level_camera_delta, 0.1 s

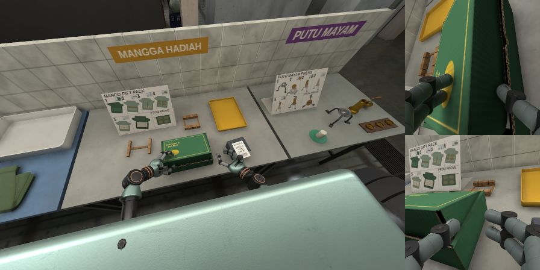R 112 706 316, -58 28 76, 81 17 56, 30, tips 0 -24 146, 12 23 147, -12 23 147. L -174 723 283, 49 62 62, 18 62 -76, 57, tips 0 39 145, 12 -32 146, -12 -39 147. Base. Head -12 58. Camera 854, 0 85 53, 100 0 0

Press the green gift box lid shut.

R500500500500500500501t500500500i500500500m500500500 L501497494485500497502t500502500i500498500m500502500 B500500500
